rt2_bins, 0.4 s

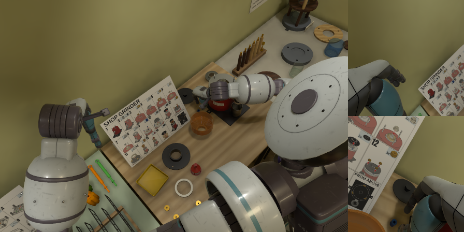R 672 -39 68, 0 -1 -100, 99 12 0, 15, tips 21 34 153, 23 83 155, 9 55 93. L 517 480 509, 0 0 -100, -100 0 0, 119, tips 21 14 152, 30 -130 154, 6 -130 154. Base. Camera -4 361 1208, 51 -18 -85, -45 -89 -9

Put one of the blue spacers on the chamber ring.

0 128 129 121 129 128 125 222 128 128 128 128 128 128 128 128 128 128 128 128 128 128 128 0 128 128 128 128 128 128 128 128 128 128 128 128
